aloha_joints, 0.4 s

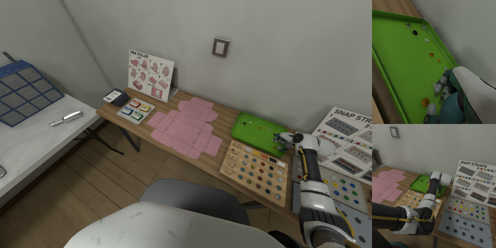R joints 16 34 77 46 -60 -22, 507 -447 828, 0 1 -100, 98 21 0, 12, tips 18 28 106, 18 66 108, 7 44 74, -10 40 66, -22 39 60. Torso joints 404. Base. Camera 69 10 1498, 58 13 -80, 20 -98 -1
[0.278, 0.594, 1.348, 0.802, -1.044, -0.385, 0.13, 0.018, 0.028, 0.106, 0.018, 0.066, 0.108, 0.007, 0.044, 0.074, -0.010, 0.040, 0.066, -0.022, 0.039, 0.060, 0.404, 0.000, 0.000, 0.000]

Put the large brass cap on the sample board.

[0.280, 0.568, 1.285, 0.801, -0.997, -0.431, 0.13, 0.018, 0.028, 0.106, 0.017, 0.066, 0.108, 0.007, 0.044, 0.074, -0.010, 0.040, 0.066, -0.021, 0.039, 0.059, 0.404, 0.000, 0.000, 0.000]
